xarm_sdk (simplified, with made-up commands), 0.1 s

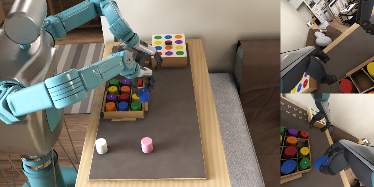R 524 -24 148, 0 0 -100, 71 70 0, 35, tips 15 22 124, 24 72 125, 6 72 125. L 541 160 127, 0 -1 -100, -100 -9 0, 56, tips 15 -11 124, 24 -82 126, 6 -82 125. Base. Camera 600 -1106 997, -6 78 -62, 100 3 -6
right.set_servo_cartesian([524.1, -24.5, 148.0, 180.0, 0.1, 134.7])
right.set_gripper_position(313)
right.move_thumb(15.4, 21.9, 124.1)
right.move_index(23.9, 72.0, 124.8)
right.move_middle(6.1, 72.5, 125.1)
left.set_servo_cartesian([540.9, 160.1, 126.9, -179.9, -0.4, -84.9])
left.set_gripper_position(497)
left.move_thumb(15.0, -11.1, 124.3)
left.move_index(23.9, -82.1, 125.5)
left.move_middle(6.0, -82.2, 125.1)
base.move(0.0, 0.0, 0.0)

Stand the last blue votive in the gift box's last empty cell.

right.set_servo_cartesian([514.4, 10.7, 147.7, 179.8, 0.1, 134.7])
right.set_gripper_position(180)
right.move_thumb(15.4, 28.2, 123.0)
right.move_index(23.6, 68.9, 124.2)
right.move_middle(6.0, 69.3, 124.2)
left.set_servo_cartesian([552.3, 192.0, 128.9, -179.9, -0.5, -75.4])
left.move_thumb(15.1, -11.5, 124.3)
left.move_index(23.8, -82.6, 125.5)
base.move(-0.1, -0.1, 0.0)
